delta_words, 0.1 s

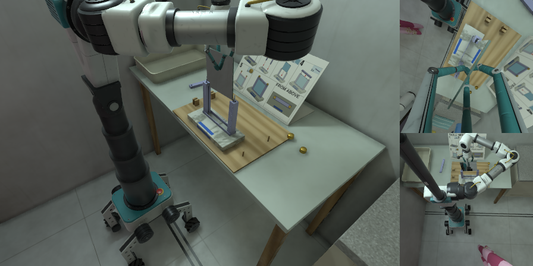R 64 393 764, 2 100 -6, 84 2 54, 1, tips 0 -8 199, 6 3 198, -3 3 199. Base. Camera 1530, -1 69 73, 100 2 0

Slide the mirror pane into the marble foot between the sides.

R right 2 down 9 near 4 tipaway 1 tipleft 1 open 4t499516494i494491497m510485493 B500500500
